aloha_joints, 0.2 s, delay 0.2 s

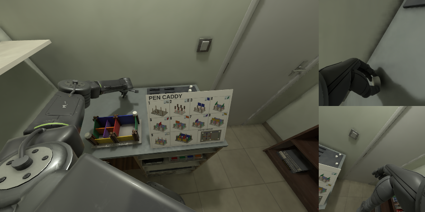R joints -22 134 46 93 111 -69 35, 525 -265 485, 0 0 -100, 100 0 0, 81, tips 13 -11 103, 18 89 104, 3 90 105, -10 90 102, -24 88 86. L joints 74 52 -104 61 45 -59 62, 577 528 26, -24 33 -91, -81 -59 0, 18, tips 12 -22 105, 20 -53 106, 5 -52 105, -9 -36 47, -18 -35 43. Torso joints 850. Base. Head 23 49. Camera 126 31 598, 61 26 -75, 39 -92 0
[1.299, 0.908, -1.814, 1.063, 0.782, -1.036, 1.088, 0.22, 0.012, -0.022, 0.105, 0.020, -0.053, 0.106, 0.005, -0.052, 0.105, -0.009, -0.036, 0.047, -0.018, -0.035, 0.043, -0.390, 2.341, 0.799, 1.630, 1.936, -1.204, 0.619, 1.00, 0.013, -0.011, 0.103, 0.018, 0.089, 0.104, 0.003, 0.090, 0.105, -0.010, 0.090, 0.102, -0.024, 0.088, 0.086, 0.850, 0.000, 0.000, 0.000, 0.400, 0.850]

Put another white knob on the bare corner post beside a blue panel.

[1.286, 0.760, -1.885, 0.922, 0.726, -1.168, 1.040, 0.03, 0.014, -0.035, 0.101, 0.019, -0.044, 0.103, 0.005, -0.048, 0.104, -0.009, -0.036, 0.047, -0.018, -0.035, 0.043, -0.389, 2.342, 0.800, 1.630, 1.938, -1.206, 0.618, 1.00, 0.013, -0.010, 0.103, 0.018, 0.089, 0.104, 0.003, 0.090, 0.105, -0.011, 0.090, 0.102, -0.024, 0.088, 0.086, 0.850, 0.000, 0.000, 0.000, 0.400, 0.850]
